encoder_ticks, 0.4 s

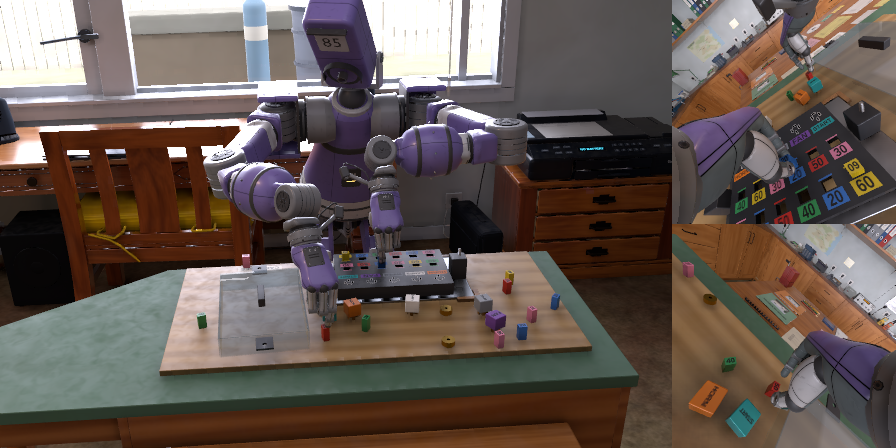R joints 115 25 -76 63 65 -63 25, 716 -110 916, -1 0 -100, 97 25 -1, 15, tips 15 25 125, 15 68 126, 7 43 74, -10 40 66. L joints 125 30 -91 119 56 -90 91, 499 25 924, -2 1 -100, -100 -3 2, 2, tips 15 -34 124, 16 -56 125, 7 -45 62, -10 -43 56. Torso joints 350. Base. Camera 1890 -152 1633, -91 5 -41, 7 100 -2
3356,2333,1178,2766,2784,1334,2335,15,15,25,125,15,68,126,7,43,74,-10,40,66,3466,2388,1009,3402,2688,1022,3084,2,15,-34,124,16,-56,125,7,-45,62,-10,-43,56,350,0,0,2048

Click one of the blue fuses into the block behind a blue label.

3356,2332,1178,2765,2784,1334,2334,15,15,25,125,15,67,125,7,43,74,-10,40,66,3460,2387,1005,3401,2679,1026,3086,0,17,-45,121,18,-45,121,7,-45,62,-10,-42,56,350,0,0,2048
